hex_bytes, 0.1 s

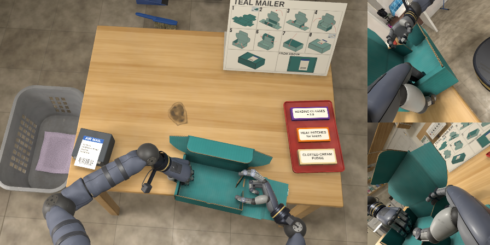R 185 1307 320, -98 10 20, 18 -16 97, 65, tips 22 9 125, 24 89 126, 7 89 125, -10 40 64, -21 40 58. L -23 1364 354, 0 100 0, -98 0 21, 6, tips 16 -36 123, 21 -56 125, 4 -58 125, -13 -58 121, -28 -57 109. Base. Camera 2124, -1 92 39, 100 1 0

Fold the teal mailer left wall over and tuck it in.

80080080080080080048A800800800800800800800800800800800800800800800800800800800800800FFF7FA81C8087FB7E680D800800800800800800800800800800800800
